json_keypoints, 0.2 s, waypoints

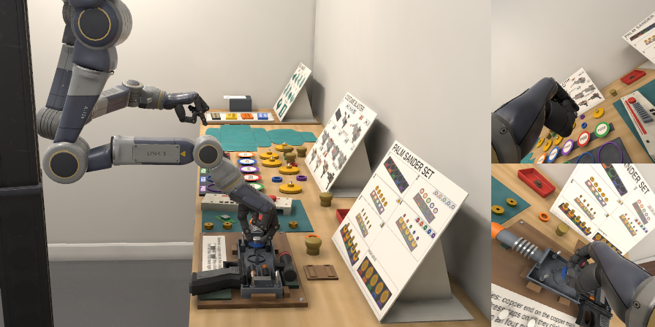R 404 -254 60, 0 0 -100, 96 -26 0, 14, tips 15 32 124, 24 60 125, 6 61 125, -10 43 56, -22 42 51. L 415 283 220, 62 -17 -77, -74 21 -64, 0, tips 21 -44 80, 17 -47 124, 6 -44 74, -10 -40 66, -22 -39 59. Base. Camera -35 -1524 614, 30 92 -27, 95 -30 1
{"right": {"points": [404.2, -254.5, 180.4, 387.7, -249.9, 60.4, 420.4, -258.8, 60.4], "thumb": [14.9, 31.5, 124.1], "index": [24.1, 59.8, 125.0], "middle": [6.0, 61.1, 125.3], "ring": [-10.2, 42.9, 56.2], "little": [-22.0, 41.7, 50.8]}, "left": {"points": [340.3, 304.2, 311.8, 407.2, 285.4, 213.4, 421.9, 281.1, 226.3], "thumb": [21.3, -44.1, 80.2], "index": [17.3, -46.9, 124.2], "middle": [6.0, -43.7, 74.3], "ring": [-9.8, -40.1, 65.9], "little": [-22.4, -38.6, 59.5]}, "base": [0.0, 0.0, 0.000]}

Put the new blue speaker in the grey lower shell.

{"right": {"points": [404.0, -254.5, 170.4, 394.2, -251.8, 50.5, 413.5, -257.0, 50.4], "thumb": [15.1, 41.0, 121.7], "index": [23.4, 56.0, 123.8], "middle": [5.7, 54.9, 123.4], "ring": [-10.4, 43.1, 56.1], "little": [-21.6, 41.7, 50.8]}, "left": {"points": [340.4, 304.2, 311.7, 407.3, 285.3, 213.4, 422.0, 281.1, 226.3], "thumb": [20.9, -44.3, 80.8], "index": [16.7, -48.1, 125.0], "middle": [6.2, -43.7, 74.5], "ring": [-9.8, -40.1, 65.8], "little": [-22.4, -38.7, 59.7]}}
